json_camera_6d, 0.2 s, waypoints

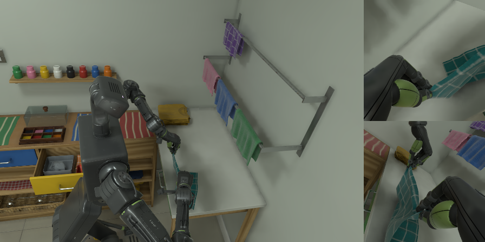R -5 308 1346, -4 41 91, 11 -90 41, 0, tips 12 43 124, 21 50 125, 3 49 127, -12 47 121, -27 49 110. L -47 176 1516, -3 79 61, -99 7 -14, 0, tips 15 -41 125, 21 -51 126, 4 -46 125, -13 -47 122, -27 -49 109. Base. Camera 1383, 10 -79 -60
{"right": {"position": [-0.005, 0.308, 1.346], "rotation": [-0.993, -0.117, 0.007, 0.109, -0.905, 0.412], "gripper": 0.000, "thumb": [0.012, 0.043, 0.124], "index": [0.021, 0.050, 0.125], "middle": [0.003, 0.049, 0.127], "ring": [-0.012, 0.047, 0.121], "little": [-0.027, 0.049, 0.110]}, "left": {"position": [-0.047, 0.176, 1.516], "rotation": [0.156, 0.606, -0.780, -0.987, 0.070, -0.143], "gripper": 0.000, "thumb": [0.015, -0.041, 0.125], "index": [0.021, -0.051, 0.126], "middle": [0.004, -0.046, 0.125], "ring": [-0.013, -0.047, 0.122], "little": [-0.027, -0.049, 0.109]}, "base": [0.000, 0.000, 0.000]}

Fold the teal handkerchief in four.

{"right": {"position": [-0.021, 0.324, 1.355], "rotation": [-0.995, -0.102, -0.009, 0.090, -0.916, 0.392], "gripper": 0.001, "thumb": [0.018, 0.065, 0.114], "index": [0.020, 0.037, 0.120], "middle": [0.005, 0.041, 0.123], "ring": [-0.012, 0.047, 0.121], "little": [-0.027, 0.049, 0.110]}, "left": {"position": [-0.064, 0.192, 1.525], "rotation": [0.156, 0.609, -0.778, -0.986, 0.050, -0.158], "gripper": 0.000, "thumb": [0.018, -0.066, 0.115], "index": [0.020, -0.037, 0.120], "middle": [0.004, -0.041, 0.122], "ring": [-0.013, -0.048, 0.122], "little": [-0.027, -0.050, 0.109]}, "base": [0.000, 0.000, -0.001]}
